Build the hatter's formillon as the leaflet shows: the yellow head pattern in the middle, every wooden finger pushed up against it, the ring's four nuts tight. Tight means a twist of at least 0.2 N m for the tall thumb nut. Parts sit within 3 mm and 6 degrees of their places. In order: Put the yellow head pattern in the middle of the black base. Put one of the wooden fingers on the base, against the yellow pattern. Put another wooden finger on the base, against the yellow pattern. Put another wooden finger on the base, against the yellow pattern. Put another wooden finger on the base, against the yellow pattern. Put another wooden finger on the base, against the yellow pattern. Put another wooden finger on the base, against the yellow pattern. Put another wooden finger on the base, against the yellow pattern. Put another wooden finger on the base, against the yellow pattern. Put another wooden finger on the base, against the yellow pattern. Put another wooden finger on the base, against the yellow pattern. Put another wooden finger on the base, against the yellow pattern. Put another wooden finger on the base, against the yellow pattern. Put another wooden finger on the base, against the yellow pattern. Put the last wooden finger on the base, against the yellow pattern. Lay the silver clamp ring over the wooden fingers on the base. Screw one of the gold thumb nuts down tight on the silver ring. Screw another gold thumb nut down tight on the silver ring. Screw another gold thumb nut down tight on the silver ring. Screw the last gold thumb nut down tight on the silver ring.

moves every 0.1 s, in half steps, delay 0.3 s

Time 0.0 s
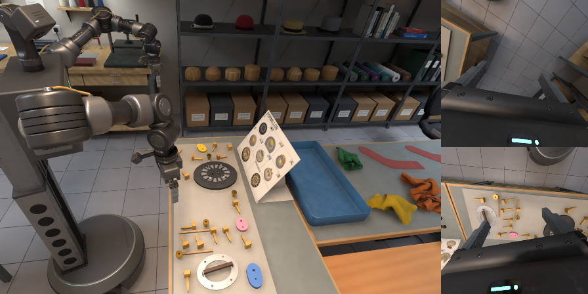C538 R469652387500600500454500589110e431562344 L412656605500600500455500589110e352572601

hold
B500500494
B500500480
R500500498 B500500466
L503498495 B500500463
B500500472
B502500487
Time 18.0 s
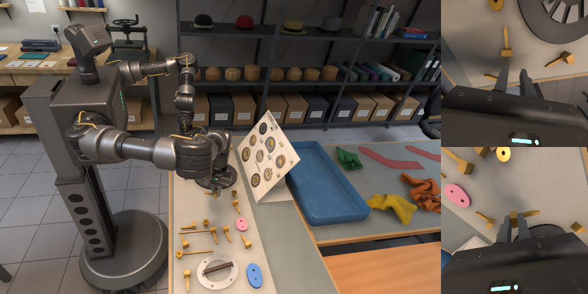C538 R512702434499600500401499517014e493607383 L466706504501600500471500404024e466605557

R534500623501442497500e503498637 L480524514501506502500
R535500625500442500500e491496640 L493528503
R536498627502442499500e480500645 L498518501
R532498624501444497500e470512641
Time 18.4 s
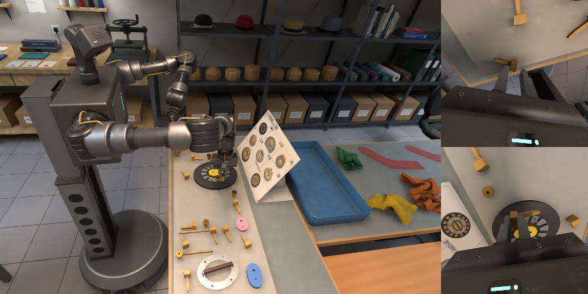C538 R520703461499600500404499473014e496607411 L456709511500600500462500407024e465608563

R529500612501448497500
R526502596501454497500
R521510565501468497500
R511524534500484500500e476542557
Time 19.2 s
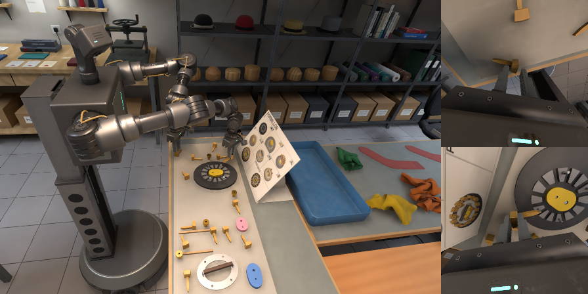C538 R529707497500600500434499425014e484618457 L455711512500600500462500407024e466610562

R500500500
hold
R499502498
R499510498
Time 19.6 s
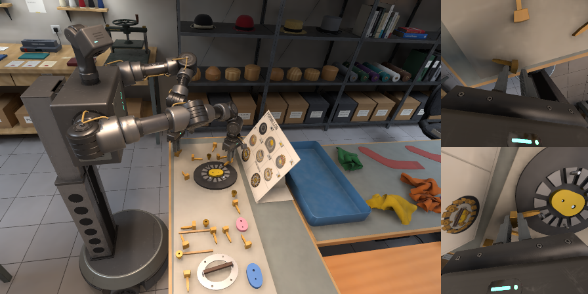C538 R529711497500600500434500425014e484621457 L455711512500600500462500407024e466610562

R498520496
R495518494 L500500500
R492510488
R484504479e521494460
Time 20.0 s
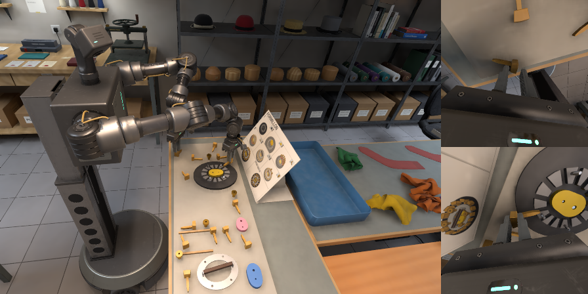C538 R529713497500600500434500425014e484623457 L455711511500600500462500407024e466610562

R477500473
R480500476
R487498486500500500510
R493498494
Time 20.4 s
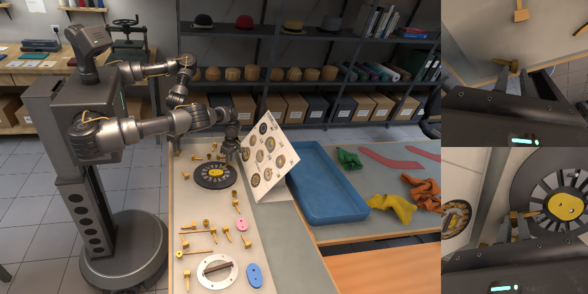C538 R526714493500600500434500425014e488621449 L455711512500600500462500407024e465610563

hold
hold
R499498498
R499482498
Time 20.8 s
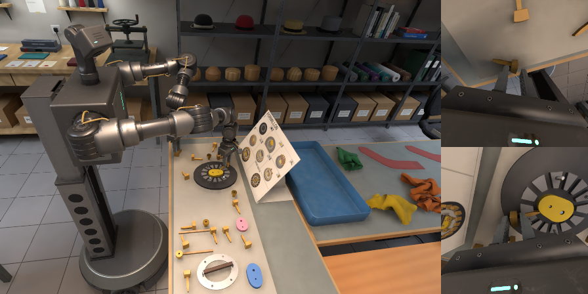C538 R524714491500600500434500425024e489620446 L455711512500600500462500407024e465610562

R502464499
R501460497
R501468488500494500500
R503482463500480500500
R510494434500468500500
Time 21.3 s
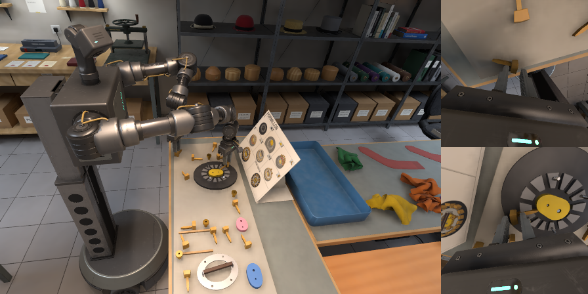C538 R524709491500600500434500425024e490616444 L456711511500600500462500407024e466610562

R515500407501454502500
R516500391501444502500
R516500385500442500500
R516500385500442500500e512486400
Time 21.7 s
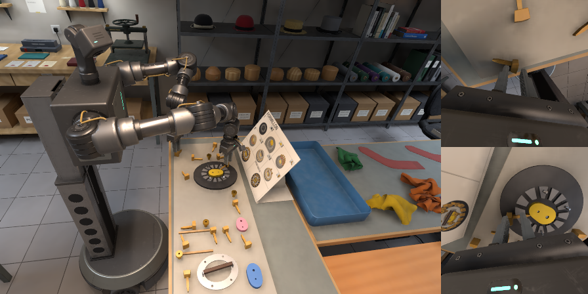C538 R526706481501600500449500414024e494611431 L455711512500600500462500407024e465610563

R517498382500442500500e506490398
R518500384500442500500e502498403
R516500390500444500500e497504407
R513500399498448501500e493506417
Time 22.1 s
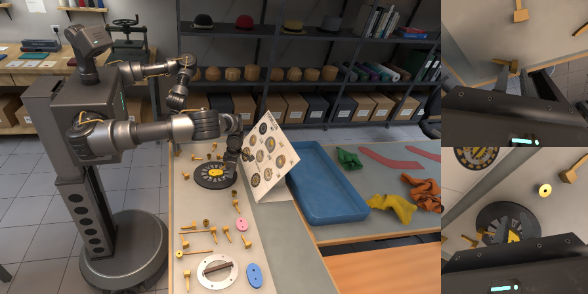C538 R529706456500600500490500401024e496607409 L455711512500600500462500407024e466610563

R510506425498460501500
R507514453500474500500
R503520479500488500500e500522480
R501524493e502530490
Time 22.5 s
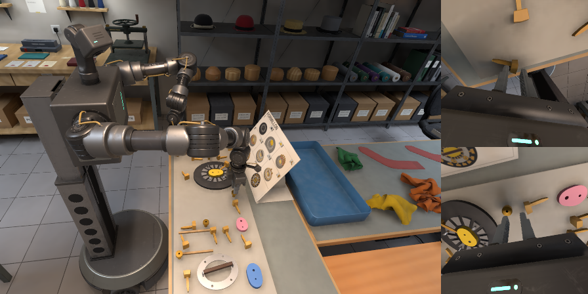C538 R533706433500600500529500404024e495608392 L455711511500600500462500407024e466610562

R500518500
hold
hold
hold
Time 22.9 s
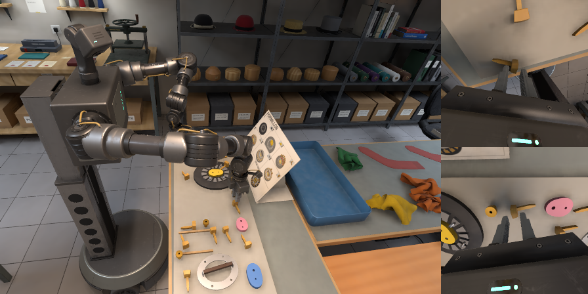C538 R533711429500600500537500407024e495612390 L455711511500600500462500407024e466610562

R500500500
R500504500
R500518500
R498532501
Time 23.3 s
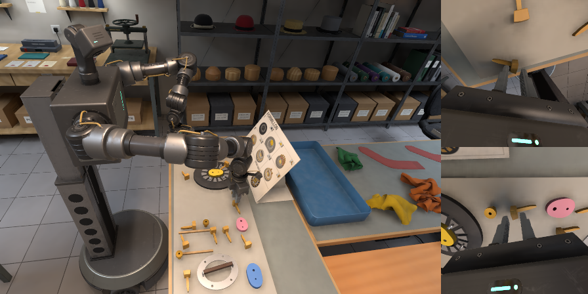C538 R533711429500600500537500407024e495612390 L455711511500600500462500407024e466610562

R498532501
R500524500500500500485
R500510500
hold
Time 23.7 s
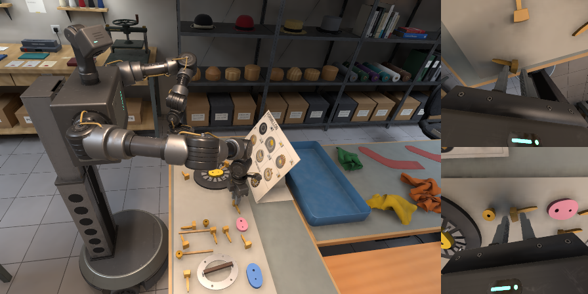C538 R533716429500600500536500407024e496616391 L455711511500600500462500407024e466610562

hold
hold
hold
R500496500500500500494
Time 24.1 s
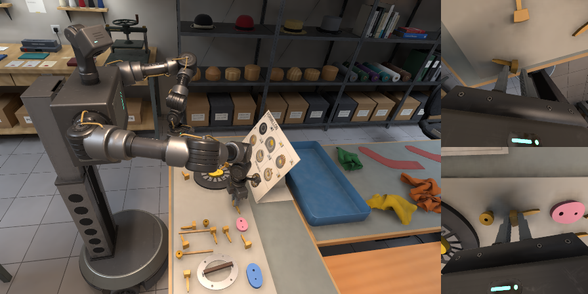C538 R533718429500600500537500407014e496617391 L455711511500600500462500407024e466610562

R500478500
R498454501
R497434508500502500500
R496428520500504500500
R489450549500512500500
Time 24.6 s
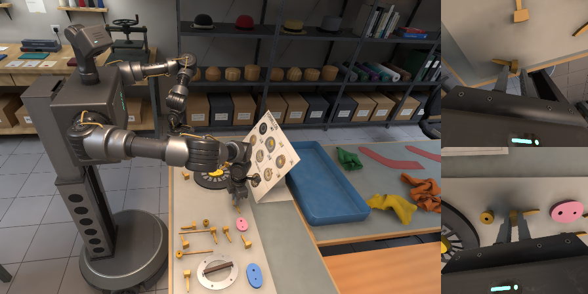C538 R533715429500600500537500407014e496614390 L456711511500600500462500407024e466610562

R483476578500520500500
R477496599498524501500
R476500612500528500500e508508589
R475500615500530500500e503506593
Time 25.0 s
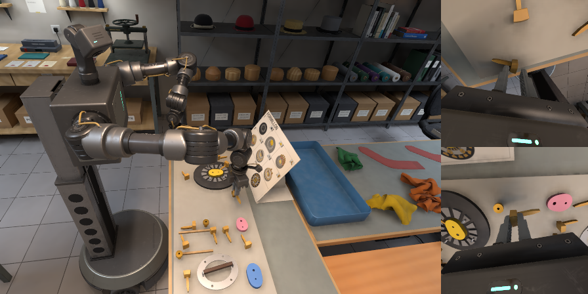C538 R531702437501600500530500405014e496608395 L455711511500600500462500407024e466610562

R473498615500530500500
R473500615500528500500
R473502615500528500500
R474500615502528499500
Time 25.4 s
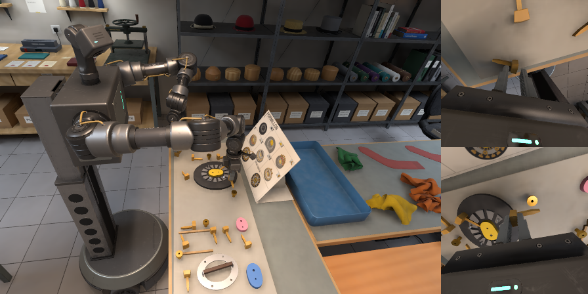C538 R526702463500600500507500400014e497610415 L455711511500600500462500407024e466610562

R475500613502528499500e470506608
R477500603500526500500e463500607
R480500591500524500500
R486512561502516499500
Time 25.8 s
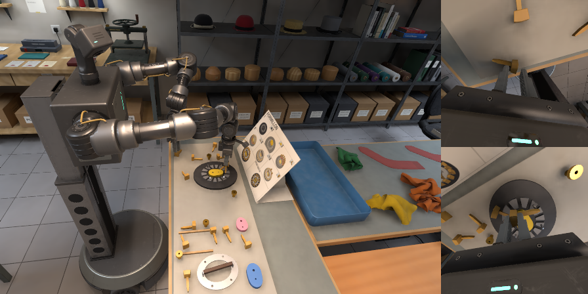C538 R521703485500600500488500401014e492613437 L456711512500600500462500407024e466610562

R494524531501508497500
R500536509
R501542502500500500500
R500528500
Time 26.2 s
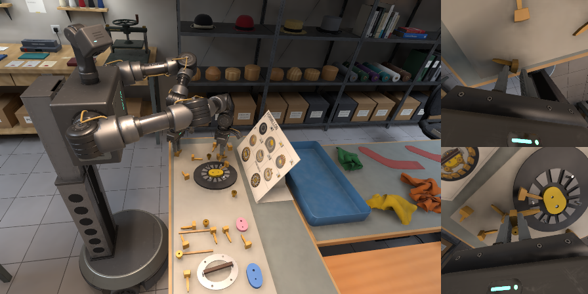C538 R517704502500600500474500403014e486616452 L455711512500600500462500407024e466610562

hold
hold
hold
hold
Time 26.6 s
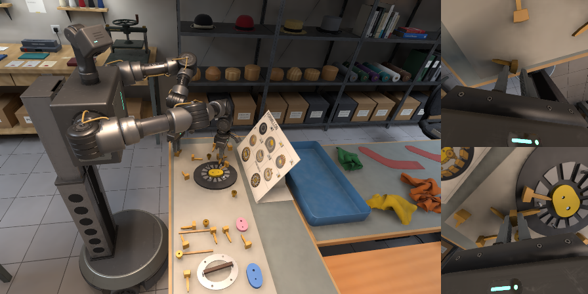C538 R517711502500600500473500404014e485621454 L456711511500600500462500407024e466610562

hold
R500510500
R499518498500502500500
R498518495
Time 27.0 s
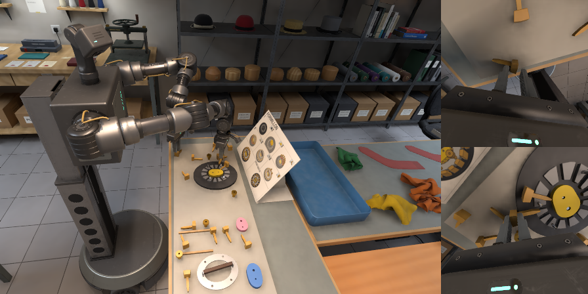C538 R517711502500600500473500404014e485621454 L455711511500600500462500407024e466610562

R496510486 L500502500
R492504473 L501518497
R490500463 L501532497
R492500468 L499532498
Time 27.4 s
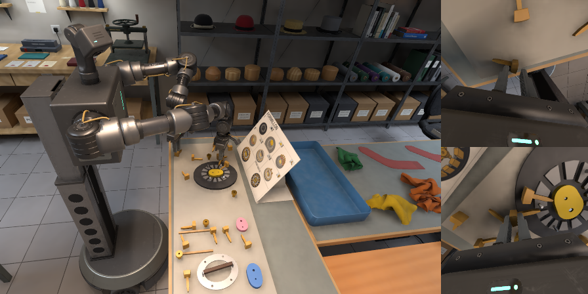C538 R517714501500600500473500404014e486623452 L455711512500600500462500407024e466610562

R495500478500500500510 L500524500500500500485
hold
hold
L498500501
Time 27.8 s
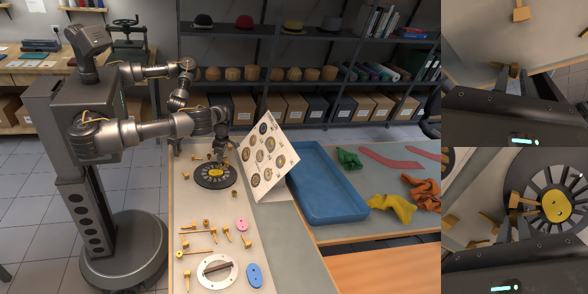C538 R515714495500600500473500404014e490621444 L456717511500600500462500407024e466616562

hold
hold
R500496500 L500496500500500500494
R500480500 L500476500
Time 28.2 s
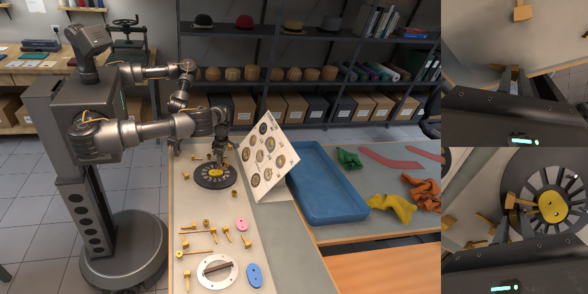C538 R515714494501600500473500404024e490621443 L456718511500600500462500407014e466616562

R499464498 L500454500
R499460494 L503436497500506500500
R500468485500496500500 L507428492500516500500
R502484457501490502500 L520450482502536499500
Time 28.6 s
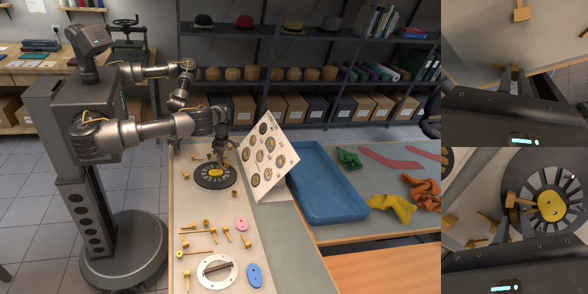C538 R515709494501600500473500404024e491619443 L456711511500600500462500408014e466612563

R507494424501486502500 L537478470501560502500
R510500392500480500500 L550496460501578502500e508490464
R510502372500476500500e520478381 L555500457500588500500e508490459
R509500366498474501500 L554500455499594498500e508492455
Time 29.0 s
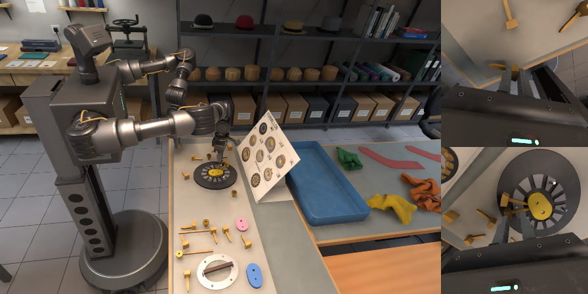C538 R516706483500600500480500402024e494615433 L461702507499600500434500425014e465603560

R507498367498474501500 L553498458499594498500e508492455
R508498369500474500500 L552500461499592498500e506492451
R510500368501474502500 L554500460500592500500
R509500366499474503500 L550500460500584500500
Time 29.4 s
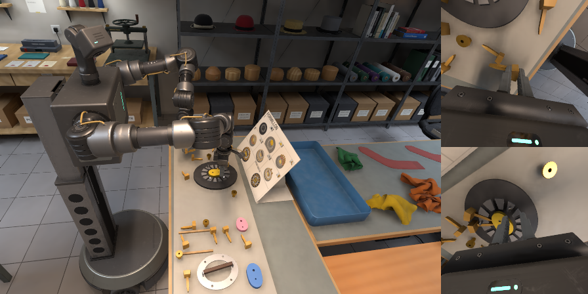C538 R518706458501600500497500400024e497610407 L472702499500600500403500476014e467601550

R509500366500474500500 L542500466500572500500
R508500369500474500500 L526510479499548498500
R507498371498476501500 L514524492499526498500
R509498375498476501500 L505538498
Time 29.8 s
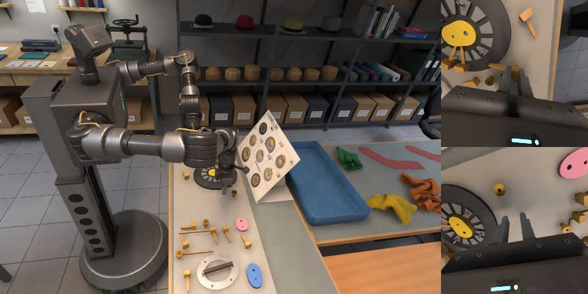C538 R520706429500600500517500401024e493608382 L482703490500600501407499537014e468600540

R510502381500476500500 L502542499
R508508411500482500500e471514441 L500528500500500500500
R503514444500490500500e482514464
R502520475e495514489
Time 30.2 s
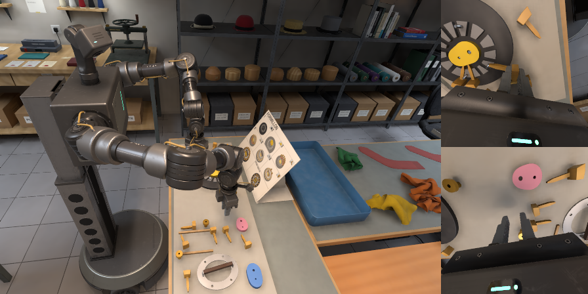C538 R522706402500600500535500406024e485608362 L484710489500600500412500547014e469605537

R499524494497498499500
R499516503
hold
hold
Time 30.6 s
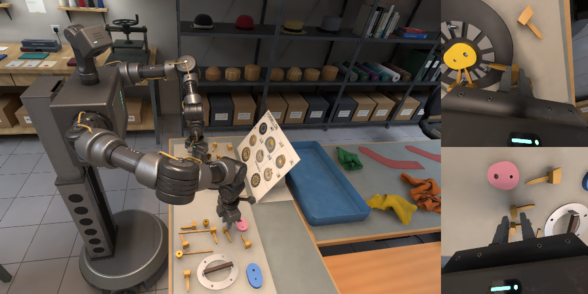C538 R522710394500600500540500408024e483611358 L484711489500600500412500547014e469606537

hold
hold
hold
hold
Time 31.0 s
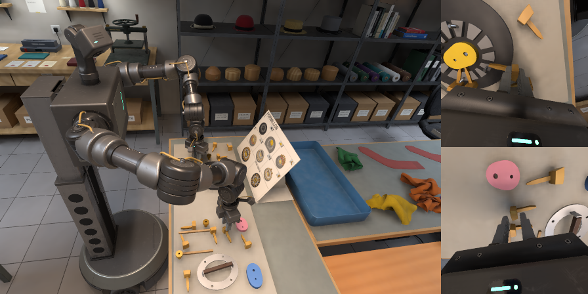C538 R522711394500600500540500408024e483612358 L484711489500600500412500547014e469606537

R501498502
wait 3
L500510500
L500518500500498500500
L505518496
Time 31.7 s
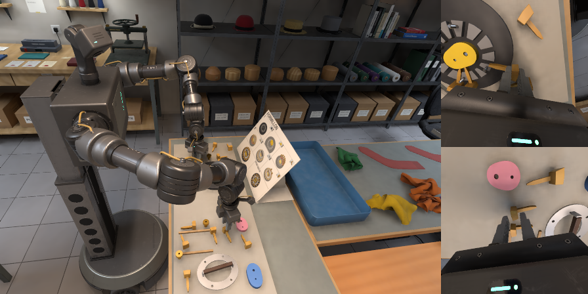C538 R522711394500600500540500408024e483611358 L484711489500600500412500547014e469606537

R500504500 L512510492
R498518501 L521504488
R497532499 L528502485
R499532498 L525500487
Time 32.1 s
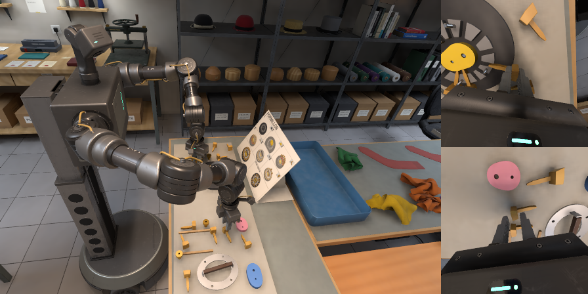C538 R522712395500600500540500408024e483612358 L486714488500600500412500547014e469608535

R500524500500500500485 L517500490500500500510
hold
R498502501 L502500499
hold
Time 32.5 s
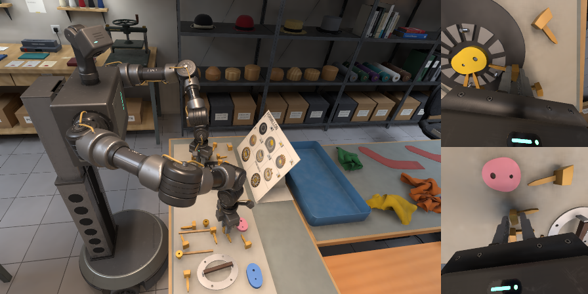C538 R522717394500600500540500408024e484615359 L491714485500600501411499547015e470609532

R500496500 L500496500
R500478500500500500494 L500480500
R501454502500502500500 L501462502
R500432509500508500500 L500460504500496500500
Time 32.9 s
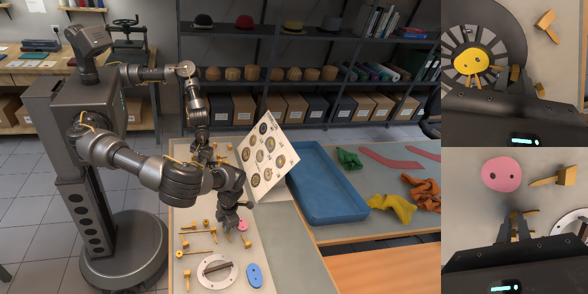C538 R522717394500600500540500408014e484615359 L491714485500600500412500547024e470609531

R504426523500516500500 L501470511500490500500
R511450554500538500500 L510484531500470500500
R521478585501560502500 L519494555500446500500
R526496609499578503500e544506588 L528502580500424500500
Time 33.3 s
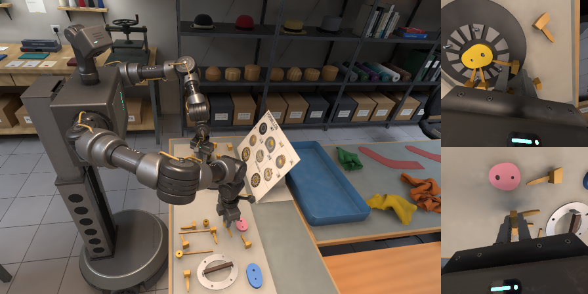C538 R522705396501600500534500406014e483609358 L491707486500600500410500544024e469604533

R529500625498588501500e546508605 L532502593500408500500
R528500628499590498500e541516609 L531500598500402500500
R527498626499592498500e532508613 L531500596500402500500
R528498624502592499500e524506621 L529500592500404500500
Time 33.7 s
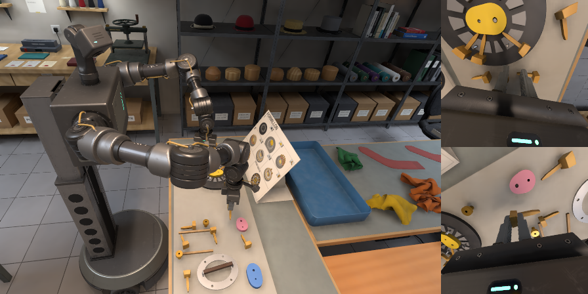C538 R528702418500600500481499402014e491609376 L496706501500600500400500492024e468606547

R529500625502592499500e517514629 L532500593500404500500
R529500625500592500500e508516633 L532500593502408499500
R528500624500590500500e498518640 L528502586502414499500
R526500615499584498500e487516640 L521506565500434500500
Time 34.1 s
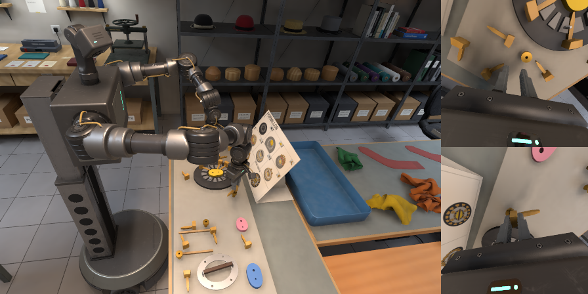C538 R534702445500600500423500436014e497612402 L503706522500600500431499428024e466610562

R523502599499574498500e476522636 L512514541500458500500
R515510566499550498500 L506520517502480499500
R508522532501524497500 L503522503
R504536509502510499500 L500516496
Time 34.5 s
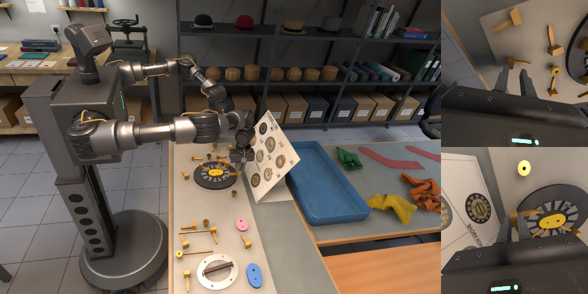C538 R539703470499600499400499493014e494616432 L508708536499600499474499404024e463614570

R502542499
R502528499 L500500500
hold
hold
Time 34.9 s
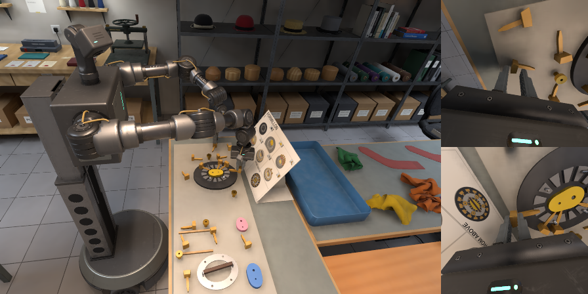C538 R540709474500600500400500505014e492623440 L508711536500600500476500403024e464617570

hold
hold
hold
hold
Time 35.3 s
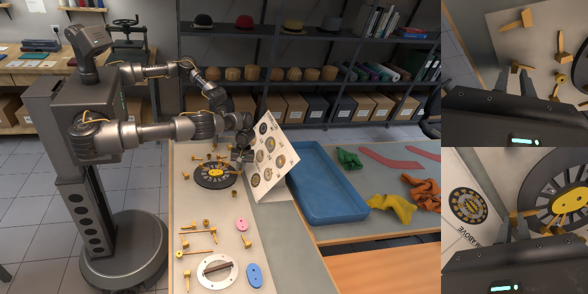C538 R540711474500600500400500505014e492624440 L508711537500600500476500403024e464617570

R499500498
hold
hold
hold
